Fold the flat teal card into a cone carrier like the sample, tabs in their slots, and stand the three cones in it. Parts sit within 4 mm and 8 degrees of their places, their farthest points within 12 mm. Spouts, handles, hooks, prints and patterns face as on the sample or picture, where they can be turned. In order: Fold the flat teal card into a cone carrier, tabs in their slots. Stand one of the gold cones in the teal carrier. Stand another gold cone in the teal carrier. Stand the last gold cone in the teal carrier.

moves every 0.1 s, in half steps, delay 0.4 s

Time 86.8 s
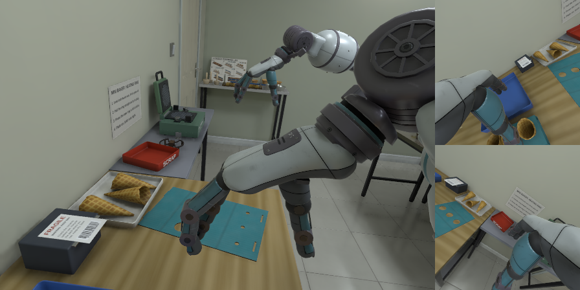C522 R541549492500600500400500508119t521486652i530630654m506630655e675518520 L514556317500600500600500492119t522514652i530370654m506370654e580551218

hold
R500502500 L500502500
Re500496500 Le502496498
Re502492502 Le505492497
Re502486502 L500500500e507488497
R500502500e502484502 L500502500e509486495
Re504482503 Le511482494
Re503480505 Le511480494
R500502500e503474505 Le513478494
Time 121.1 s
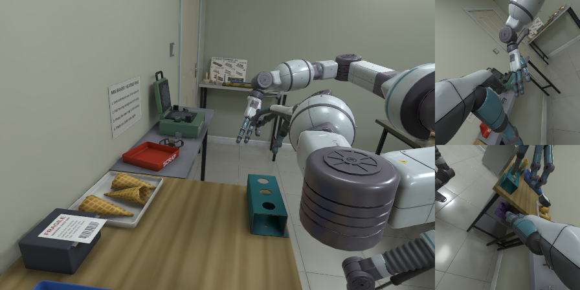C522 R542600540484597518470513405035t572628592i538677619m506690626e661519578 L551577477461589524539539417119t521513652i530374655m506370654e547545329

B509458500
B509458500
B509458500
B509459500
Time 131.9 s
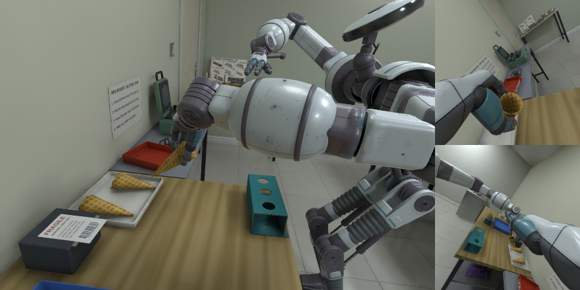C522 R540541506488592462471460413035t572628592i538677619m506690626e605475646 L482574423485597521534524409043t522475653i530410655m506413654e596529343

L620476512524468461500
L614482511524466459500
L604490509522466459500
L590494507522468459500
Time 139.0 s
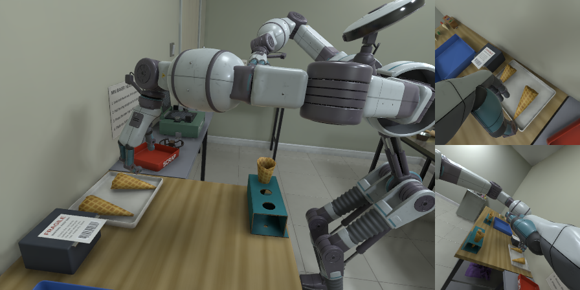C522 R540541506487592462471460413035t572628592i538677619m506690626e605474645 L445585432507591542536459584064t521484653i530400655m506400654e557517376

L474532512476474509500
L484530510483482506500
L493518503
L498508502
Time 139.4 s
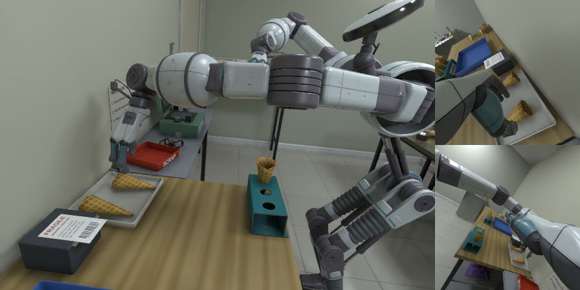C522 R540541506487592462471460413035t572628592i538677619m506690626e605474645 L433591435491598519508482598064t521484653i530400655m506400654e543517398

hold
hold
hold
hold
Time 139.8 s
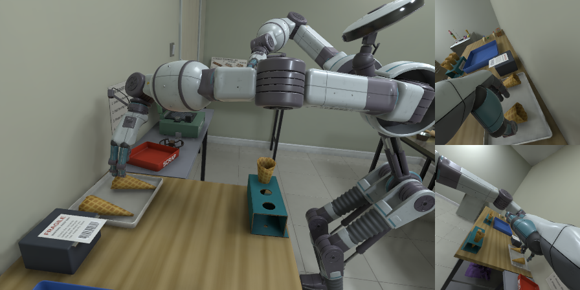C522 R539541506488592462471460413035t572628592i538677619m506690626e605474646 L430596436486599508497491600064t521484653i530400655m506400654e538520408

L502516502494500501500e497498510
L503530507490498501500
L503542509488498500500
L499546506490498501500
L497544504494500499500
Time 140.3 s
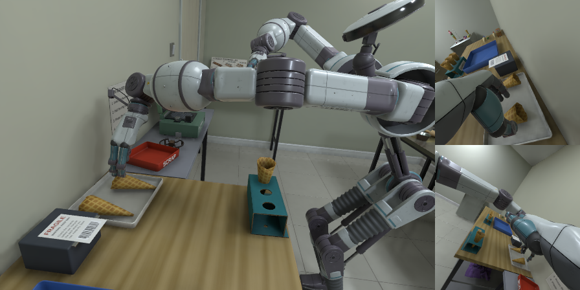C522 R540541506488592462471460413035t572628592i538677619m506690626e605475646 L430596436486599508497491600064t521484653i530400655m506400654e538520409

L498536502496500499500
L498528500
L498522500
L498514500
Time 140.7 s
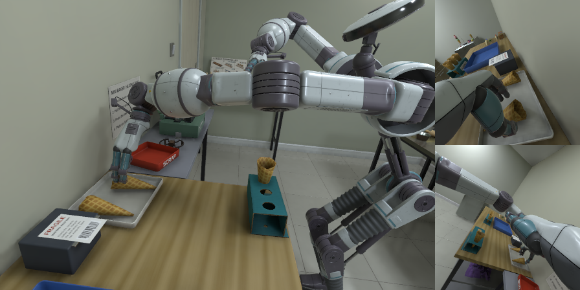C522 R540541506487592462471460413035t572628592i538677619m506690626e605474646 L430603437485599501496499600064t521484653i530400655m506400654e537523413

hold
hold
hold
L500500500
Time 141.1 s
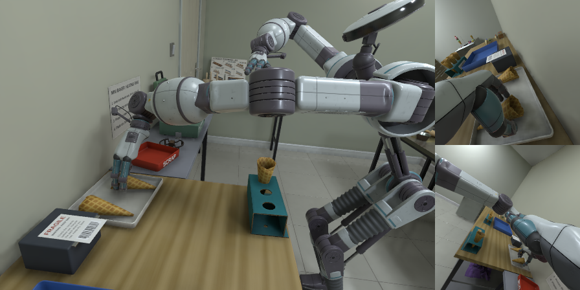C522 R540541506487592462471460413035t572628592i538677619m506690626e605474646 L430610437486599499496500600064t521484653i530400655m506400654e536528415

Lt500497500i500502499m500501500
Lt500494500i500506499m500505500
Lt500491500i500508500m500508500
Lt500489500i500510500m500510500
Lt500490500i500510500m500510500
Lt501500500i499500500m500498500
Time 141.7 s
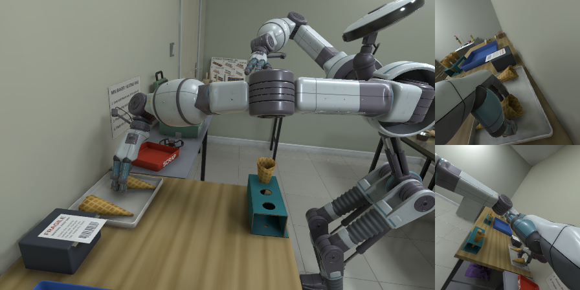C522 R540541506488592462471460413035t572628592i538677619m506690626e605475646 L429611437486599499496500600061t521483653i530401654m506400654e536528415

Lt501499500i499500500m500496500
Lt501494499i500504499m500500499
Li500506499m500503500
hold
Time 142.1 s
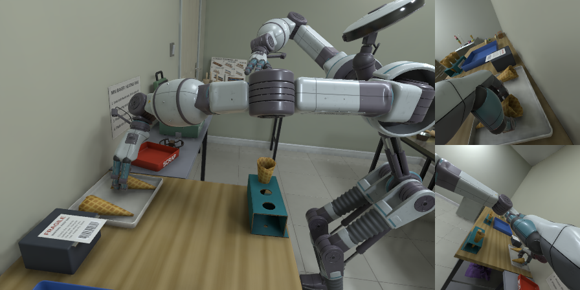C522 R540541506488592462471460413035t572628592i538677619m506690626e605475646 L429610437486599499496500600045t521476654i530409655m506411654e536528415

hold
hold
L500482500e500482502
L500462500
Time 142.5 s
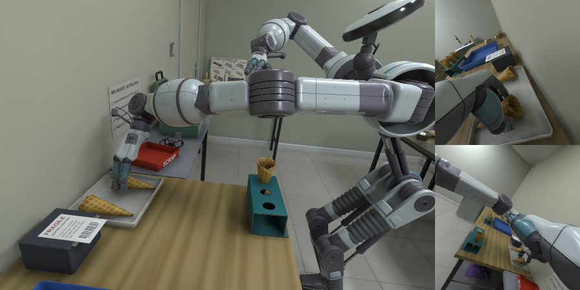C522 R540541506488592462471460413035t572628592i538677619m506690626e605475646 L429611437486599499496500600046t521475653i530408655m506410654e536528415

L504438501503506505500
L511430496505514509500
L520434491511526518500
L530450486519536525500
L541462482526538530500e581474350
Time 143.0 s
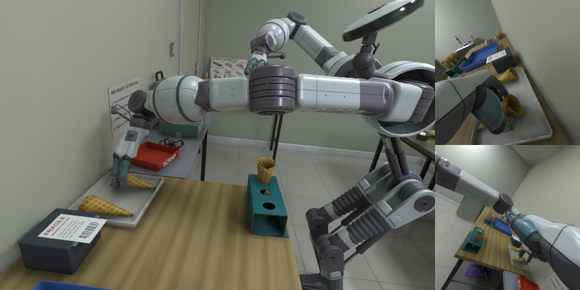C522 R539541506488592462471460413035t572628592i538677619m506690626e605474646 L429607437485599499496500600046t521475653i530408655m506411654e536525415

L549466483529538533500e595486352
L557468482533536533500
L567474482535532534500
L574466479537530534500
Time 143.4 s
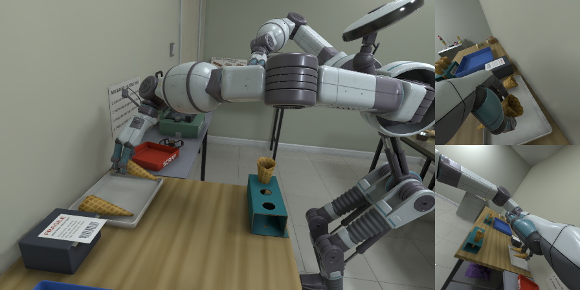C522 R540541506488592462471460413035t572628592i538677619m506690626e605475646 L432594436475596509513494599045t521475653i530408655m506411654e544517396

L582470476539530534500e637538379
L591470473541528534500e648540389
L601472473541526534500e656548402
L611474472541526534500e662552415
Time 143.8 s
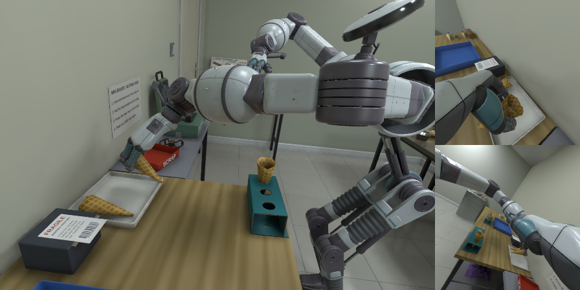C522 R540541506488592462471460413035t572628592i538677619m506690626e605475646 L445586434457581541543479588045t521475653i530408655m506411654e571519360

L618472471539526534500e664542429
L626476470538528532500
L626476470536528532500
L613480472528526526500
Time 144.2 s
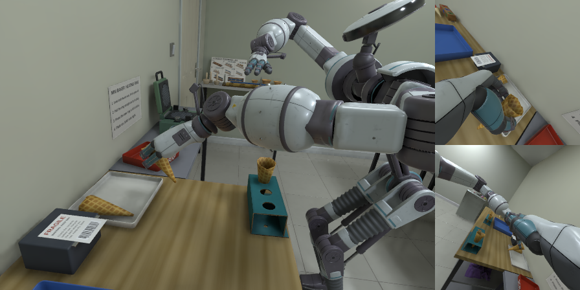C522 R540541506488592462471460413035t572628592i538677619m506690626e605475646 L461579430451558565562471572045t521475653i530408655m506411654e594525344

L599486476523524522500
L592488479519524521500
L600490479519528523500
L611488476519534525500e595506500
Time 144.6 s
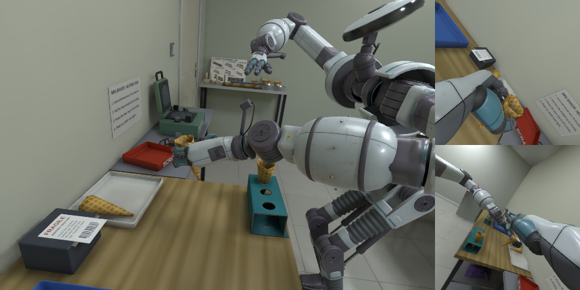C522 R540541506488592462471460413035t572628592i538677619m506690626e605475646 L489571425456524587583473549045t521475653i530408655m506411654e634534331

L617490473515542524500e579496502
L613492474511548524500e556490502
L594498478505554519500e520486503
L574502481500556516500
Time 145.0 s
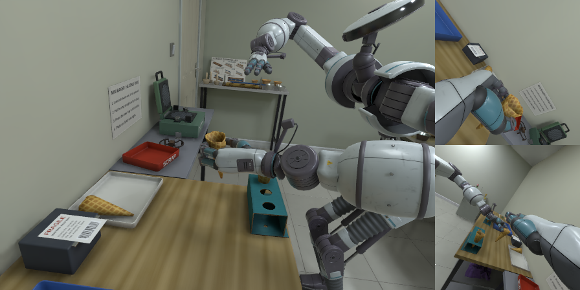C522 R539541506488592462471460413035t572628592i538677619m506690626e605475646 L507567421468508594592480533045t521475653i530408655m506411654e649536330

L553508486496554514500
L536510489495548509500
L521514493495538503500
L511514496496526499500
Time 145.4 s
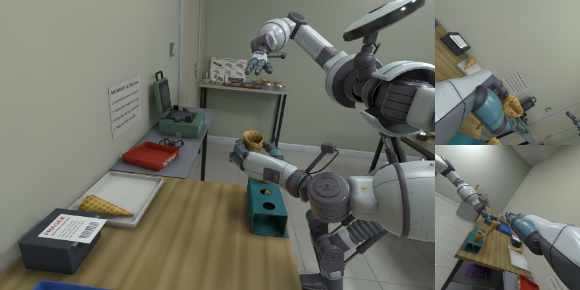C522 R540541506487592462471460413035t572628592i538677619m506690626e605474646 L534564417503498600600496497045t521475653i530408655m506411654e661534330

L504510499498514500500
hold
hold
hold
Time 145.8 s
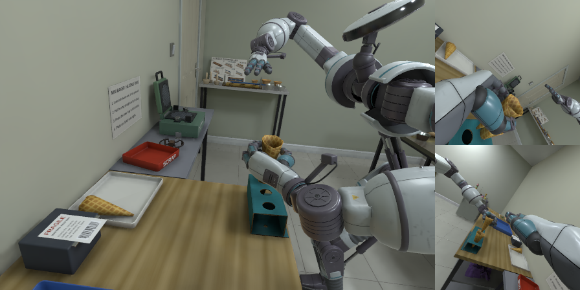C522 R540541506487592462471460413035t572628592i538677619m506690626e605474646 L542567414532502595595501468045t521475653i530408655m506411654e653533330

hold
hold
Lt500495500
hold
